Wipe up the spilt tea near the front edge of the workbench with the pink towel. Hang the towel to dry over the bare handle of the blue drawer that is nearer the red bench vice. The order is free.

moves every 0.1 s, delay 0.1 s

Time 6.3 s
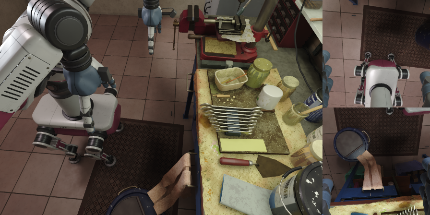C556 R459601321500600500508500600126t500425645i523574647m500574647r477574647e406580275 L492624424500600500492500400126t500576645i523426647m500426647r477426647e463561497

hold
R501503500 L500498500
R502508500500500501500e505509499 Le501503501
R504515500500500502500e511518498 Le504508503
R509523499500500503500e515523497 Le506512503
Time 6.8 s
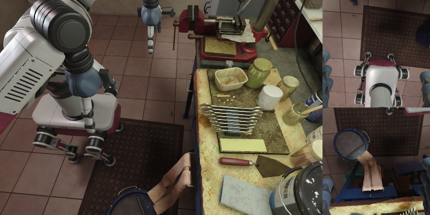C556 R459604321499600500508500600126t500425645i523574647m500574647r477574647e406581275 L492624424500600500492500400126t500576645i523426647m500426647r477426647e463561498

R512526499501500504500e515521498 L501499500e505511503
R509522499501500504500e513516499 L498499500e505509502
R505513500500500503500e509509500 Le504506501
hold
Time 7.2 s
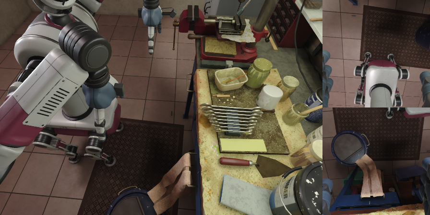C556 R464614320493600501508500600126t500425645i523574647m500574647r477574647e412590274 L492624424500600500492500400126t500576645i523426647m500426647r477426647e465566499

hold
hold
hold
hold
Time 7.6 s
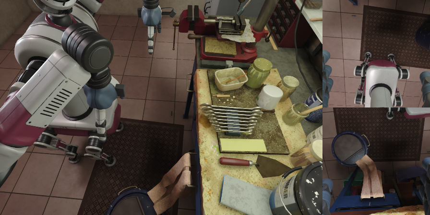C556 R464614321493600500508500600126t500425645i523574647m500574647r477574647e413590274 L492624424500600500492500400126t500576645i523426647m500426647r477426647e466566499

R507508498499495499500t500502500i500498500m500498500r500498500 L503501501497504498500t500498500i500501500m500501500r500501500e503508509
R513515496498490497500t500506502i500497501m500497501r500497501e508510498 L506501502495509495500t500493502i500504501m500504501r500504501e505515516
R516519496497488496500t500503500i500497500m500497500r500497500e510515497 L509502502493511494500t500497500i500503500m500503500r500503500e505516516
R516519496497488496500t500504502i500498501m500498501r500498501e510514498 L509501502493511494500t500494502i500503501m500503501r500503501
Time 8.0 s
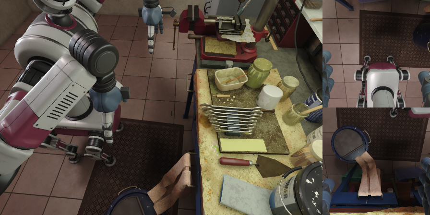C556 R467618320495600498498502600126t500428646i523572647m500572647r477572647e415592273 L494625424504600495484496401126t500572646i523428647m500428647r477428647e467569502

R515518496497487496500t500515504i500492502m500492502r500492502 L508500502493510494500t500483504i500509502m500509502r500509502
R515518496497487496500t500502499i500497499m500497499r500497499 L508501502493510493500t500498499i500504499m500504499r500504499
R515519495496488496500 L509503502493511494500t500500498i500502499m500502499r500502499
R516519496496488496500t500500496i500497498m500497498r500497498 L509502502494511494500t500504496i500501498m500501498r500501498
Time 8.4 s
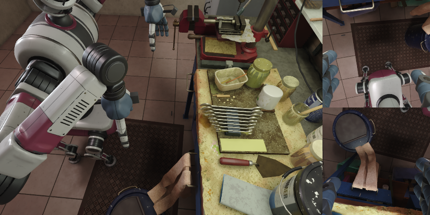C556 R475627317502600492478508597114t500434647i523566647m500566647r477566647e418597272 L499625425513598482466487407112t500565647i523435647m500435647r477435647e466575511

R515518496497488496500t500499498 L508501502494510494500t500501498i500503499m500503499r500503499
R514518496497488497500t500505499i500495500m500495500r500495500 L508501502493510494500t500498499i500504500m500504500r500504500
R515519495497488497500t500503500i500495500m500495500r500495500 L508502502493511494500t500496500i500504500m500504500r500504500
R516519496497488496500t500507500i500495500m500495500r500495500 L509502503493511493500t500496500i500505500m500505500r500505500
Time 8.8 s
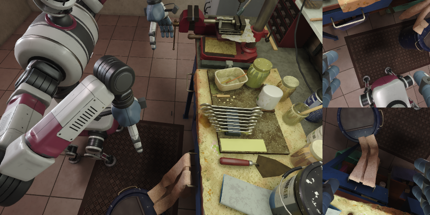C556 R482635315509599489462514591107t500436645i523561647m500561647r477561647e419600272 L502626425517594471451483415109t500565645i523438647m500438647r477438647e466580517

R515519496497488496500t500502500i500495500m500495500r500495500 L508501502493511494500t500496500
R515518496497487496500t500506500i500495500m500495500r500495500 L508501502493510494500i500505500m500505500r500505500
R515518495497487496500t500507500i500495500m500495500r500495500 L509502503493510494500t500497500
R515519495497488496500t500509500i500495500m500495500r500495500 L509502502493510494500t500497500i500505500m500505500r500505500
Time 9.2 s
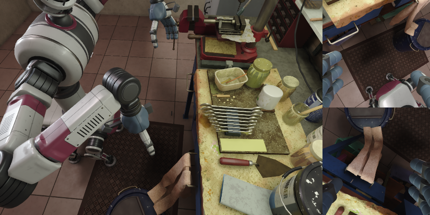C556 R488643313516598487446520582096t500442645i523555646m500555646r477555646e419603271 L506626426520589458436480426100t500561645i523443646m500443646r477443646e465586523

R515519495497488496500t500507500i500495500m500495500r500495500 L509501502493511494500t500497500
R515518495497488496500i500495500m500495500r500495500 L509502502493511494500t500496500i500505500m500505500r500505500
R515518496497488496500t500506499i500495500m500495500r500495500 L509502502493510494500t500496500
R515518496497488496500t500504499i500495500m500495500r500495500 L509501502493510493500t500496500i500505500m500505500r500505500
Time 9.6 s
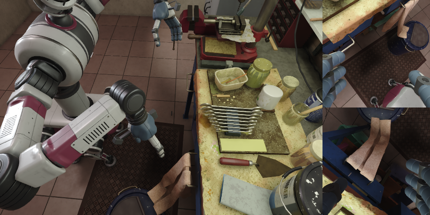C556 R495651312524596486434527570084t500448645i523550646m500550646r477550646e419605271 L510627427520582446424479439091t500557645i523448646m500448646r477448646e464593528

R515519495497488496500t500506500i500495500m500495500r500495500 L509501502494511493500t500496500
R515519495496488496500i500495500m500495500r500495500 L509502502494511494500t500496500i500505500m500505500r500505500
R515519495496488496500t500501500i500495500m500495500r500495500 L509502502493510494500t500496500
R515518496497488496500t500505500i500495500m500495500r500495500 L509502503493510494500t500496500i500505500m500505500r500505500
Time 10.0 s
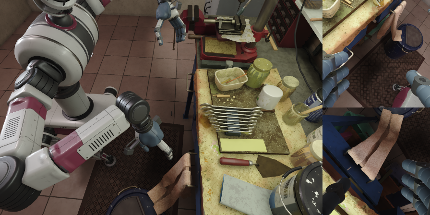C556 R501658310530594486425533558075t500453645i523545646m500545646r477545646e419607271 L513627427519576437414481452084t500554645i523452646m500452646r477452646e463598531

R515518495497488496500t500507500i500495500m500495500r500495500 L509502502493511494500t500495500
R515519495497487496500i500495500m500495500r500495500 L510502502493511494500t500495500i500505500m500505500r500505500
R515519495497487496500i500495500m500495500r500495500 L510502502493510494500t500495500
R515518495497488497500t500505500i500495500m500495500r500495500 L509501502493510494500t500492500i500505500m500505500r500505500
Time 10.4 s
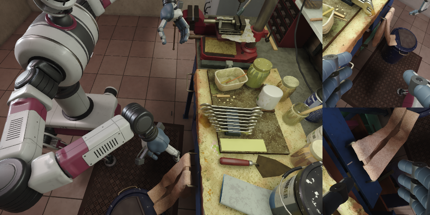C556 R508667308539592488417540540063t500459645i523539646m500539646r477539646e420611270 L517627428514566426406486469073t500549645i523458646m500458646r477458646e463606534

R515518495497488496500t500505500i500495500m500495500r500495500 L509501502493511494500t500496500
R515519496497488496500t500505500i500495500m500495500r500495500 L509502502493511494500t500493500i500505500m500505500r500505500
R515519495497488496500t500505500i500495500m500495500r500495500 L509502501493511494500t500494500i500504500m500504500r500504500
R516518495497488496500t500505500i500495500m500495500r500495500 L509502501493510494500t500485498i500509499m500509499r500509499
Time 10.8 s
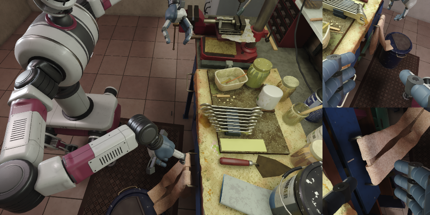C556 R515675306545589492414545523052t500464645i523533646m500533646r477533646e421613270 L521628429507557418401493486062t500542645i523462646m500462646r477462646e464612533

R516518495497488496500t500505500i500495500m500495500r500495500 L510502502493510494500t500495500i500504500m500504500r500504500
R514518495497488497500t500505500i500495500m500495500r500495500 L509502502494510494500t500498500i500501500m500501500r500501500
R508511497498492498500t500505500 L505501501496506496500t500500501i500499501m500499501r500499501
Rt500510498i500496499m500496499r500496499 L502500500
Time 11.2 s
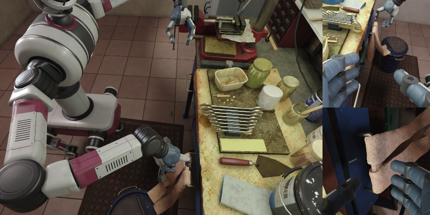C556 R521681304549587496413549507042t500469645i523528646m500528646r477528646e422615271 L524629429501550413400500499053t500536645i523466646m500466646r477466646e466617532

R500499500t500503500i500499500m500499500r500499500
L500500500500500500500
hold
hold
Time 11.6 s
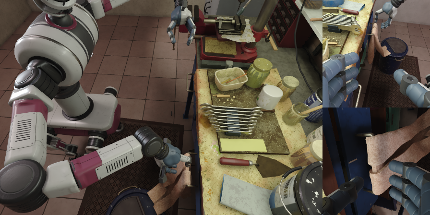C556 R521681304550587496414550507037t500472645i523527646m500527646r477527646e422615271 L524628429501550413400500499052t500535645i523466647m500466647r477466647e466617532

R504507500t500501500
R508515500t500501500
R510519499t500504499i500498500m500498500r500498500e510507503
R510517499t500502500i500497500m500497500r500497500
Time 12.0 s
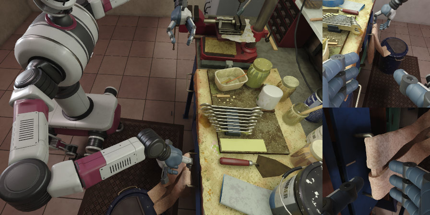C556 R523685304550587496413550507037t500472645i523527646m500527646r477527646e424615271 L524628429501550413400500499052t500535645i523466647m500466647r477466647e466617532

R508514499t500504499i500498500m500498500r500498500
R508512500t500501500i500497500m500497500r500497500
R507512500t500503499i500499500m500499500r500499500
R506511500t500500501i500498500m500498500r500498500
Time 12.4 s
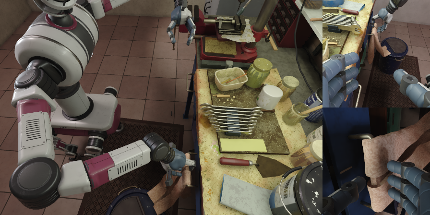C556 R527691304550587496414550507031t500475644i523524646m500524646r477524646e429617273 L524628429501550413400500499052t500535645i523466647m500466647r477466647e466617532

R503506500t500504500
Rt500499500i500501500m500501500r500501500
Rt500499500i500500501m500500501r500500501
Rt500504500i500496500m500496500r500496500
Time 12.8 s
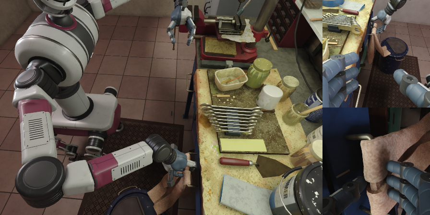C556 R528693304550587496414550507029t500477645i523523646m500523646r477523646e431618274 L524628429501550413400500499052t500535645i523466647m500466647r477466647e466617532

Rt500504500
Ri500494500m500494500r500494500
R500500500t500504500i500495500m500495500r500495500
Rt500504500i500495500m500495500r500495500
